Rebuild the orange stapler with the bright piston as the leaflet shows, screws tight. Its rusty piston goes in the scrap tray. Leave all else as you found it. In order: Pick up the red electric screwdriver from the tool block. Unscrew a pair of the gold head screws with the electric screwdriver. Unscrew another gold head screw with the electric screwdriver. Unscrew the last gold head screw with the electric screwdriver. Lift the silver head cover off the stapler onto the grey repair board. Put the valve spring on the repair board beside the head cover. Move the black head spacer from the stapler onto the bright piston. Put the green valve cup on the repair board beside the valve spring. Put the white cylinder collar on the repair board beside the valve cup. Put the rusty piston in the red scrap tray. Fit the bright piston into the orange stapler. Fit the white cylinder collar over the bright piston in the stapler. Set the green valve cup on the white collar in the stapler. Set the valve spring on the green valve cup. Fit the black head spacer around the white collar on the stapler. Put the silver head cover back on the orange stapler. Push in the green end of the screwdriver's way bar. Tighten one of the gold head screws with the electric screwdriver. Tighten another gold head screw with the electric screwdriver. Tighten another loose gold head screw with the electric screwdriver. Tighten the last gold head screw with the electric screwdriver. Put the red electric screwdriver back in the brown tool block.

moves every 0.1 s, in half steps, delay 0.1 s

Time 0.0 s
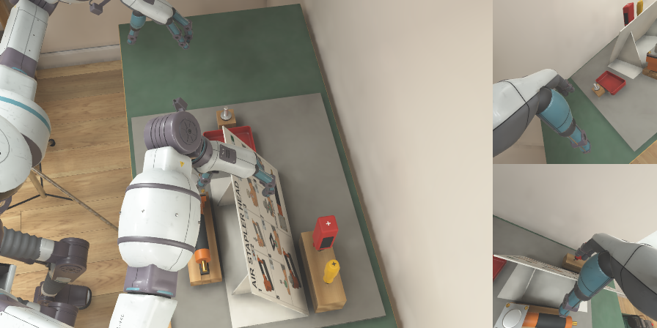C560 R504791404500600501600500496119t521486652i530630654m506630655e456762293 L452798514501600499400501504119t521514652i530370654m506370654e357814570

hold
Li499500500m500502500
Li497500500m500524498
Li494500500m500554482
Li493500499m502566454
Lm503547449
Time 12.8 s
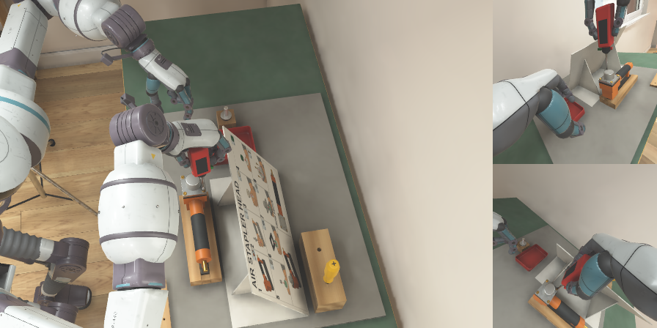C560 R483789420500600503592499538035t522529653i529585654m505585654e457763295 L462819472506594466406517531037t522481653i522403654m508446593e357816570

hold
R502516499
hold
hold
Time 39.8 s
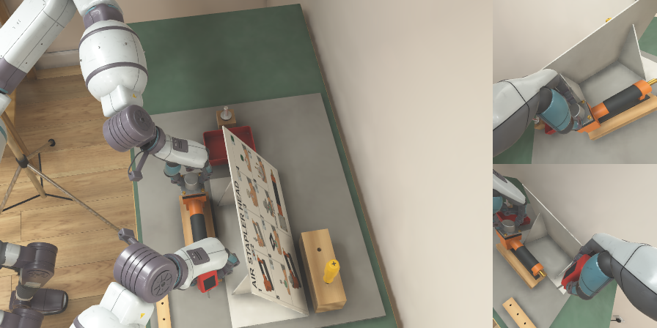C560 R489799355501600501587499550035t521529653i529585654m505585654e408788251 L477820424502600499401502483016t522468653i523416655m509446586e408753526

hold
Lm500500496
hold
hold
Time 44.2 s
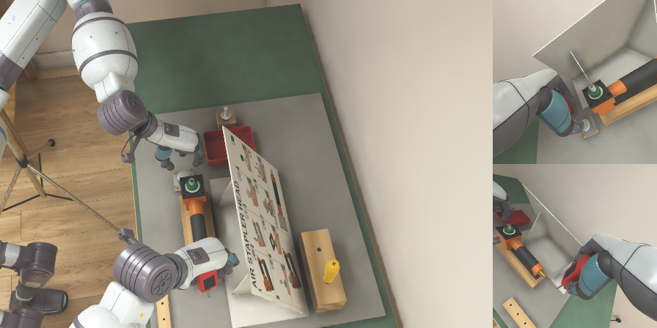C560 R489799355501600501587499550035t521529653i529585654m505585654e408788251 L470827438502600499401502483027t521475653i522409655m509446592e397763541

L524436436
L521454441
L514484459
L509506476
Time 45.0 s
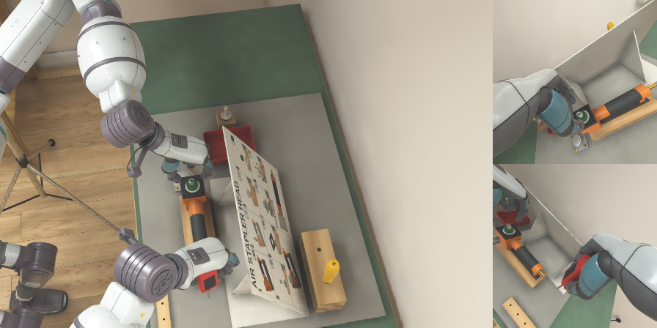C560 R489799355501600501587499550035t521529653i529585654m505585654e408788251 L477816424502600499402502482027t521475653i522409655m509446593e408751526

L500512503t500499501i500503500
L500524503t500496500i500506500
L498526501498500501500t500492500
L500520500t500495500i501506500
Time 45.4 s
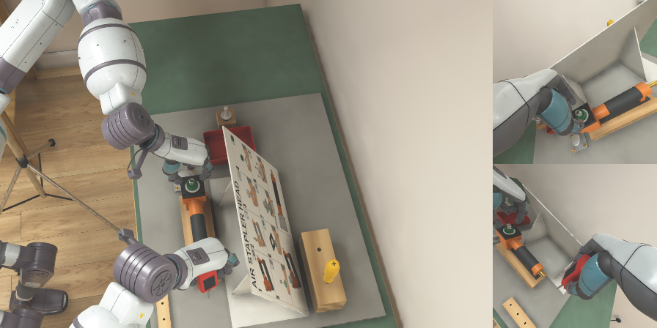C560 R489799355501600501587499550035t521529653i529585654m505585654e408788250 L476820424502600499402501482021t521471653i522414655m509446593e408753526

L500512500t500496500i501505500
Lt500496500
Lt500498499i500503499
Lt501493498i501507498m500500497
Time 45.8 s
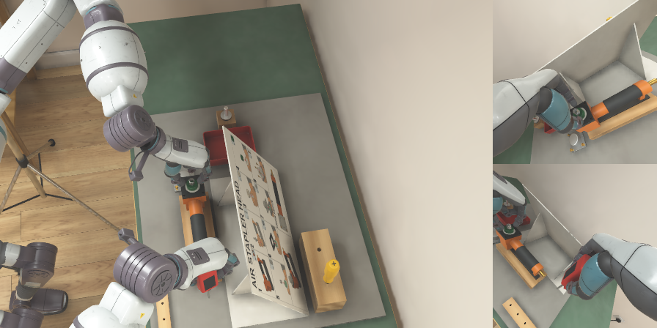C560 R489799355501600501587499550035t521529653i529585654m505585654e408788250 L476821424501600498402501482014t521466653i523419655m509446593e408753527

Lt500499500i500502500m499500500
Lt500498501i500502501m500500501
Rt504537488i500475492 Li500501501
Lt499497500i500504500
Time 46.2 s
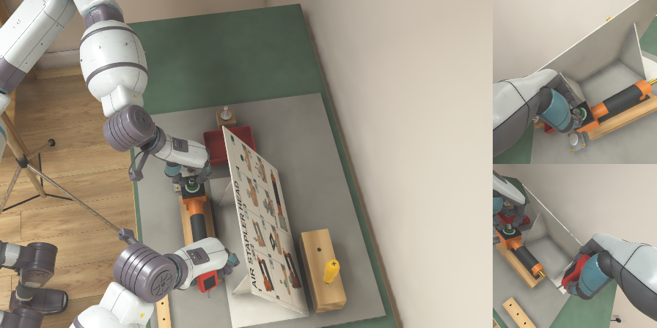C560 R489799355501600501587499550035t522529653i529585654m505585654e408788250 L477821424501600498402501482009t522463653i524422655m509446593e408753527

Lt500495500i501505500
Lt500495500i501505500
Lt500496500i500505500
Lt500498500i500503500
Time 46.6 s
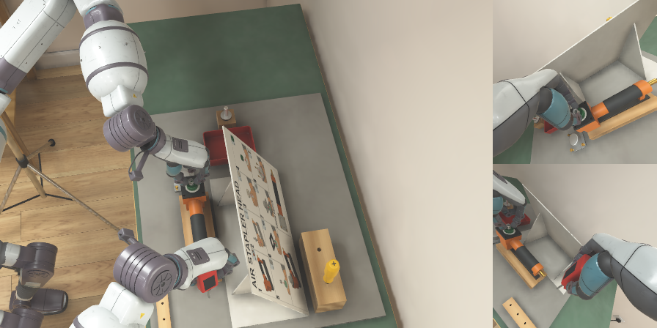C560 R489799355501600501587499550035t522529653i529585654m505585654e408788250 L477821424501600498402501482002t522459653i524427655m509446593e408753527

Lt500497499i500503499m500500498
Lt500496499m500501496
Lt500494499i501505499
Lm500500496
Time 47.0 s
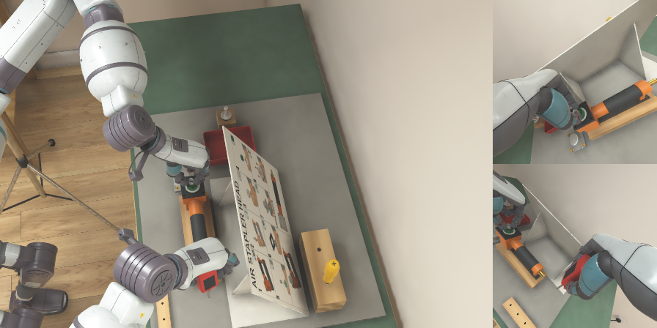C560 R489799355501600501587499550035t522529653i529585654m505585654e408788250 L477821424501600498402501482001t521458653i524428655m509446590e408753527

Li501506499m500500496
Li501506498m500500496
Lm500500497
L500498500m500499497
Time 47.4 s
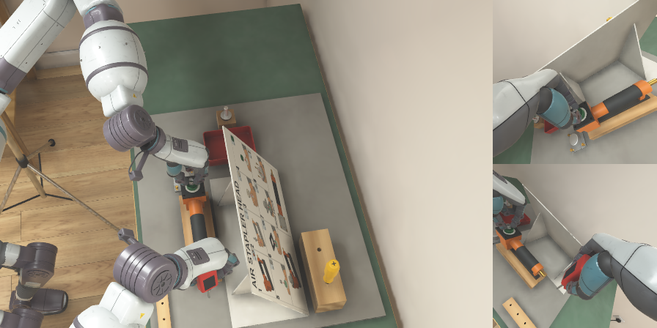C560 R489799355501600501587499550035t522529653i529585654m505585654e408788250 L477821424501600498402501482000t521458654i524429655m509446586e408753527

L500484500e498500501
L497470502e494496502
L494462515e481494512
L489464531e470498523
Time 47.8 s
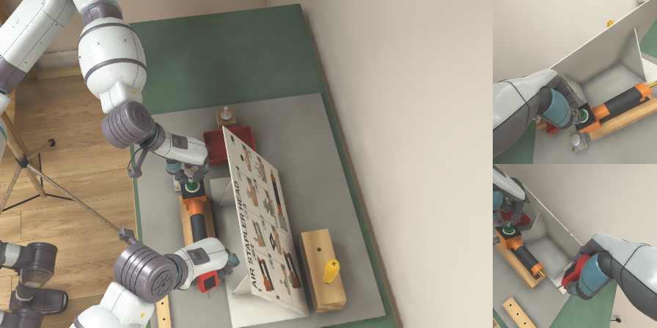C560 R489799355501600501587499550035t522529653i529585654m505585654e408788251 L476816425502600498402501482001t521458654i524429655m509445583e406752528

L485476549e462514539
L482494559
L482524559498500501500
L483550553
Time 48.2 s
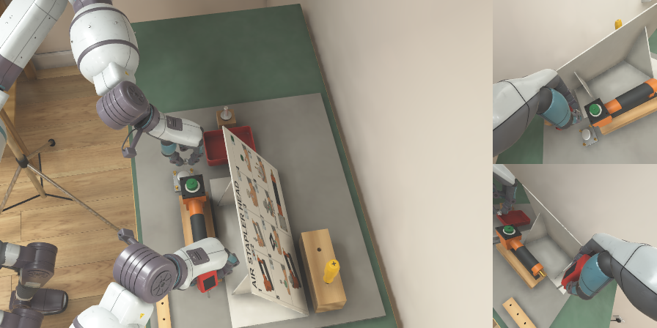C560 R489799355501600501587499550035t522529653i529585654m505585654e408788251 L472815436502600497402501482001t521458654i524429655m509445583e397757537

L484570555500500503500
L482578559e462562549
L479580561498500501500e456568548
L479580561e451564547
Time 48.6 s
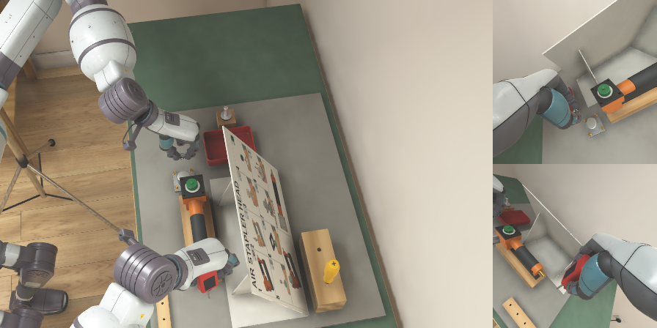C560 R489799355501600501587499550035t522529653i529585654m505585654e408788250 L468831448500600497402500482001t521458654i524429655m509445583e389770547

L480580560498498501500t502494498e451564542
L483580553
L488578537498500501500
L495574519
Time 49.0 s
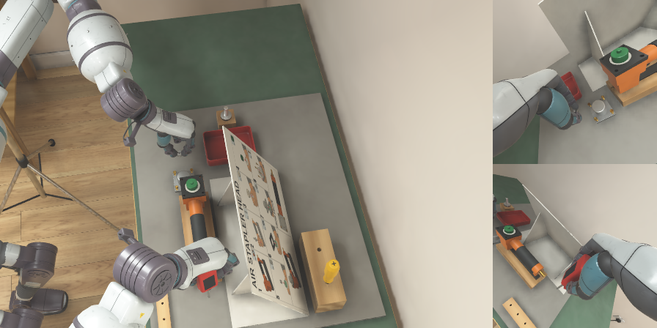C560 R489799355501600501587499550035t522529653i529585654m505585654e408788250 L465846459500600496402499481001t522458653i524428655m509445583e381780554

L498560507
L498544501
L500522500
hold
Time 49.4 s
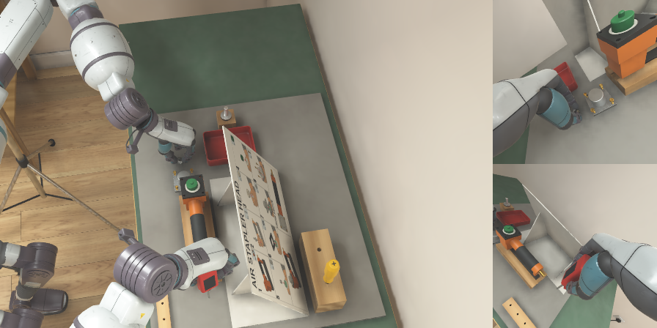C560 R489799355501600501587499550035t522529653i529585654m505585654e408788250 L464858460499600496402498482001t522458653i524428655m509445583e380784555

hold
L498500501t500496499i500504499
L500502500t500499500i500501500
Lt500501500i500499500
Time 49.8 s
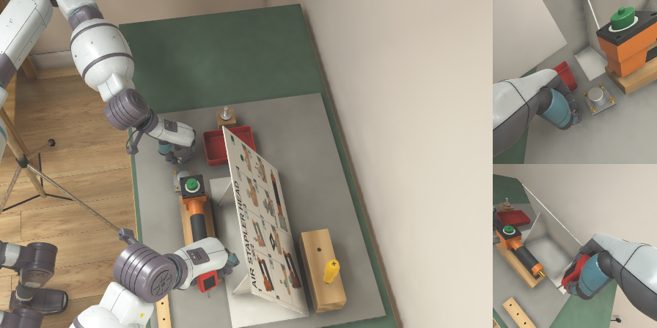C560 R489799355501600501587499550035t522529653i529585654m505585654e408788251 L464858460500600496402499482001t522458653i524428655m509445583e380785555

hold
Lt500501500i500499500
Lt500501500i500499500
Lt501503500i500497500
Lt500506500i499492500m500500503
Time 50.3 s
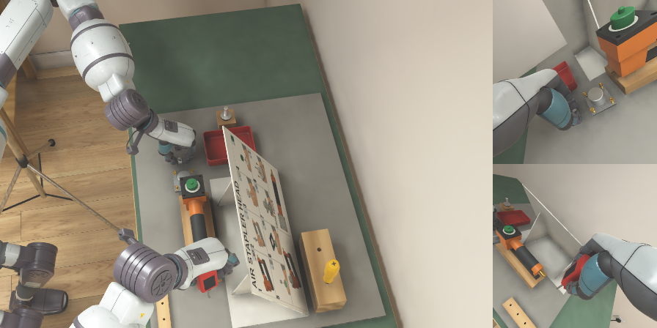C560 R489799355501600501587499550035t522529653i529585654m505585654e408788251 L465858460499600496402499482004t522460653i524426655m509445583e380785555

Lt500509500i499490500m500501506
L498496501t499511500i498488500m500500506
L500476500t500511500i498486499m500501504
L500454497t500511500i498488499m500500503
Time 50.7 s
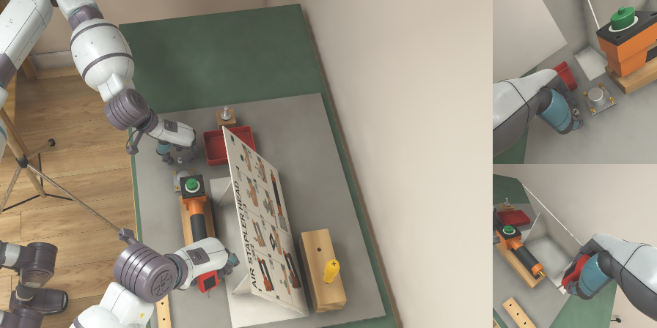C560 R489799355501600501587499550035t522529653i529585654m505585654e408788251 L464857460499600496402499481023t521472653i522412655m509446590e380784555

L504440482t500511500i499490500m500500503e511478492
L511436464502500499500t500511500i500491500e533464477
L519432448t500509500i500492500e551448464
L522426436t500505500e558438454
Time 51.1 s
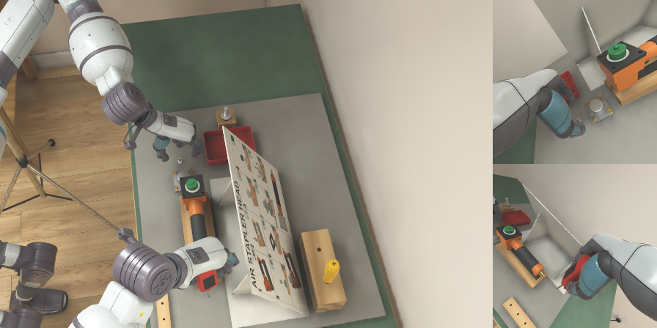C560 R488799355501600501587499550035t522529653i529585654m505585654e408788251 L466845455500600496402499481041t521484653i522401655m509446592e382780553

L522420430502500499500e559432448
L521420429e558436444
L521422429502500499500
L522426430502500499500
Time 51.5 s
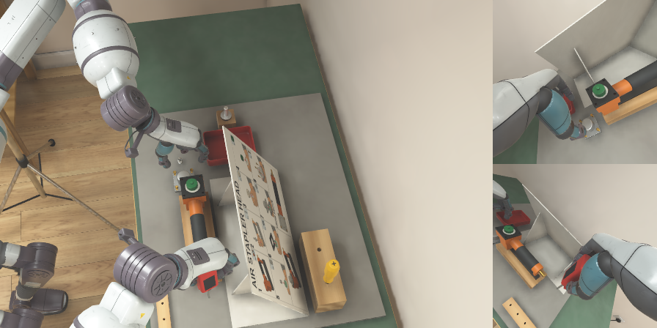C560 R489799355501600501587499550035t522529653i529585654m505585654e408788251 L472826439501600497402500481046t521487653i521397655m509446593e398763540

L522438433502500499500
L518460438502500499500
L513488458e532482463
L509508476
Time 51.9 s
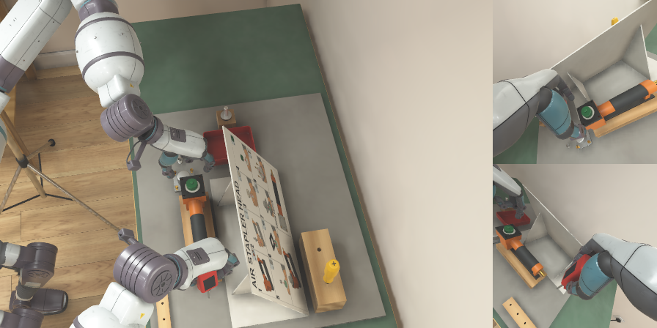C560 R489799354501600501587499550035t522529653i529585654m505585654e408788251 L476817427501600498402501481046t521487653i521397655m509446593e404754530

L504512492
hold
hold
L497500500
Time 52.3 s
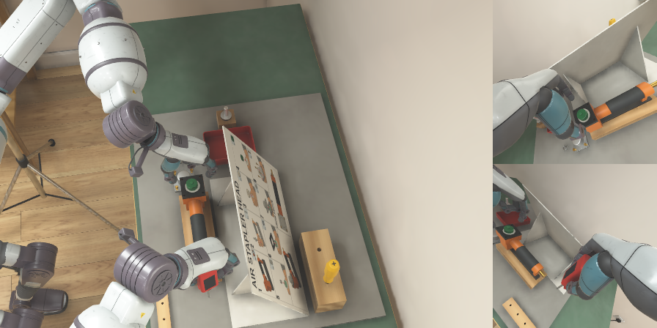C560 R489799355501600501587499550035t522529653i529585654m505585654e408788251 L476818425502600498402501481046t521487653i521397655m509446593e407753527

hold
hold
L499522498
L498542497502502499500
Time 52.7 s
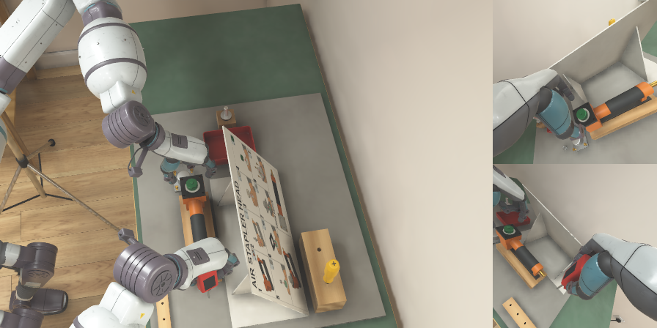C560 R489799355501600501587499550035t522529653i529585654m505585654e408788251 L476820425502600498402501481046t521487653i521397655m509446593e408754527

L499548498
L500540500
L498524501
L498508501
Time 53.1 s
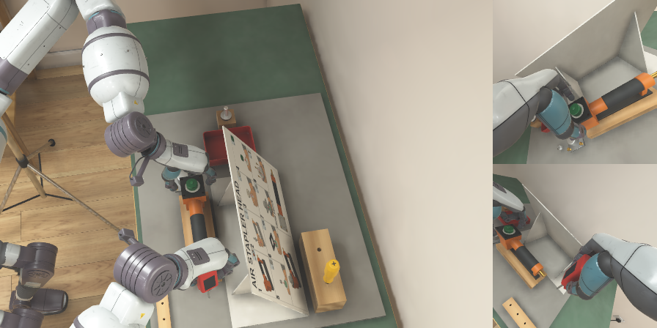C560 R489799355501600501587499550035t522529653i529585654m505585654e408788251 L476828425502600499402502482046t521487653i521397655m509446593e409756527

hold
hold
Lt500497500i500502500
Lt500494500i500505500
Lt500494500i500505500
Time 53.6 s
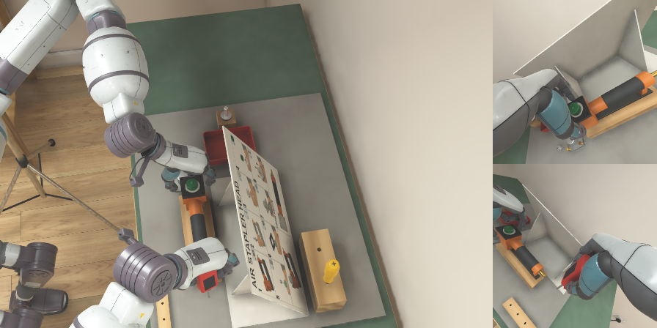C560 R489799355501600501587499550035t522529653i529585654m505585654e408788251 L476829425502600499402502482044t521486653i521398655m509446593e410756527

Li500505500
Lt500496500i500505500
Li500505500
Lt500496500i500499500
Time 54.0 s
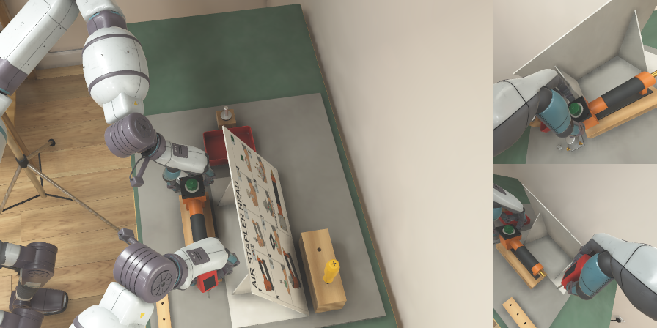C560 R489799355501600501587499550035t522529653i529585654m505585654e408788251 L476828425502600499402502482036t521480654i521404655m509446593e410756527

Lt500498500i500503500
Lt501495499i501507499m500500497
Lt501492499i502511499m500501496
L499498498
L499482498t500491499i501510499m500500496e498500504
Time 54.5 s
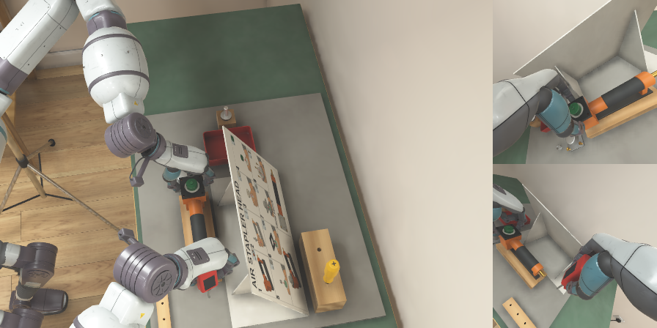C560 R489799355501600501587499550035t522529653i529585654m505585654e408788251 L476828425502600499402502482034t522479653i522405655m509446589e410756527

L498462501m500500496
L500448507m500500496
L499444516m500500496
L498454537
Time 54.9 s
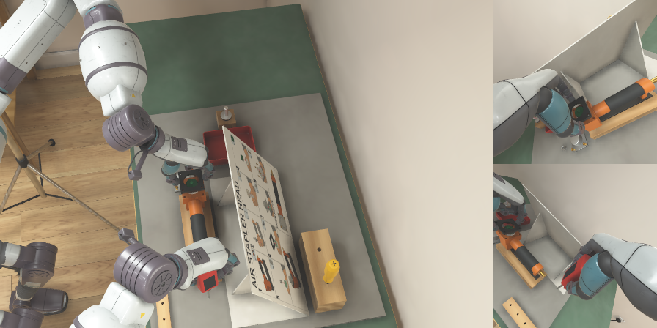C560 R489799355501600501587499550035t522529653i529585654m505585654e408788251 L476820426502600499402502482034t521479653i521405654m509446585e408755528

L497470562m500500496e453518548
L499478588e440534563
L501480604e432546569
L506486611m500498498
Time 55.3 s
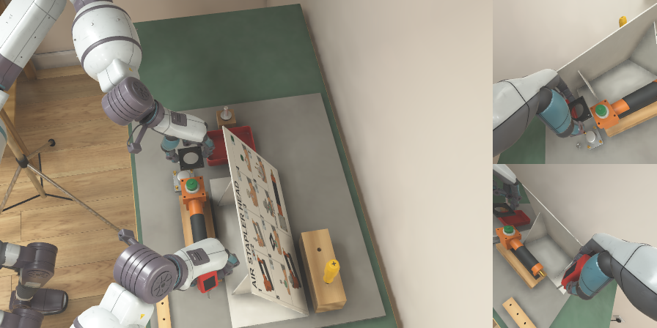C560 R489799355501600501587499550035t522529653i529585654m505585654e408788251 L476813443502600499402502482034t521479653i521405654m509446580e394760541

L515498609
L526512603
L535526599
L544536595e467550530
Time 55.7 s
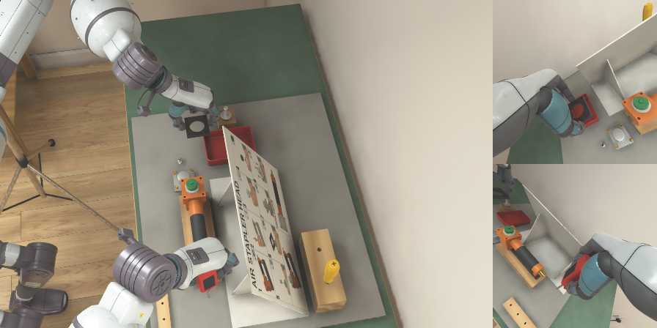C560 R489799355501600501587499550035t522529653i529585654m505585654e408788250 L480815466502600499402502482035t521479653i521405654m509444579e381770551

L550542590e475546524
L551546587e479538519
L548546584e484536515
L542548571e487530512
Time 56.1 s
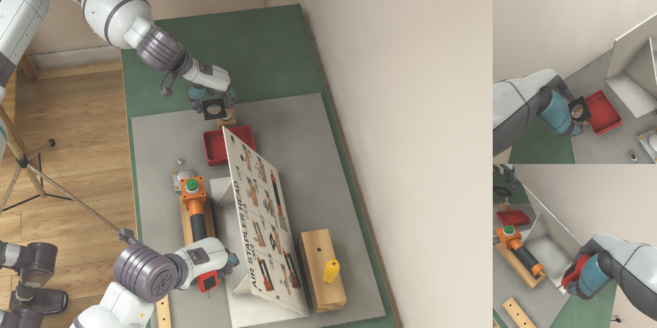C560 R489799355501600501587499550035t522529653i529585654m505585654e408788251 L491825485501600499402501482035t521479653i521405654m509444579e377779555

L532552556500500497500
L519560531
L507566512
L500560500
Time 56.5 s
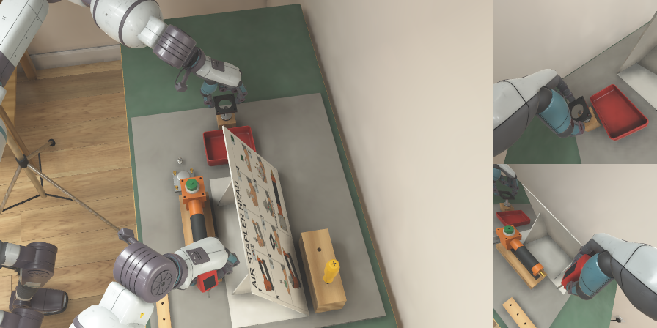C560 R489799355501600501587499550035t522529653i529585654m505585654e408788250 L496838493502600499402502482035t521479653i521405654m509444579e376783557

L499548498
L499524498
hold
Rt505537488m501486495
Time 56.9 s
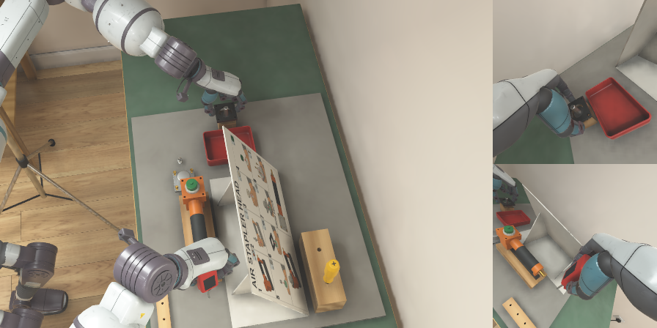C560 R489799355501600501587499550035t522529653i529585654m505585654e408788250 L496844493502600499402502482035t521479653i521405654m509444579e376785557

L500500500
hold
L501506502
L501510502497500500500
